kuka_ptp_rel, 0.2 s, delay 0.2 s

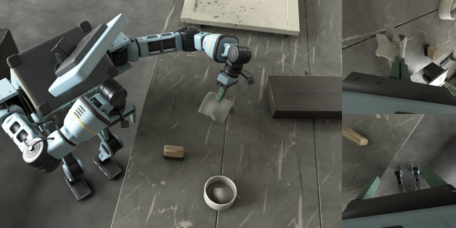R joints 139 4 -67 91 -75 113 -88, 430 31 204, 0 0 -100, 0 -100 0, 110. L joints 123 70 -62 78 110 -104 25, 528 458 138, 7 -44 -89, 15 -88 45, 2. Torso joints 261. Camera 1145 -325 1347, -45 38 -80, 63 77 1

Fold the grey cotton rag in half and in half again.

L: PTP_REL {A1 -4.37, A2 3.38, A3 1.39, A4 5.33, A5 7.31, A6 6.82, A7 0.74}
L: GRIP(0.0)
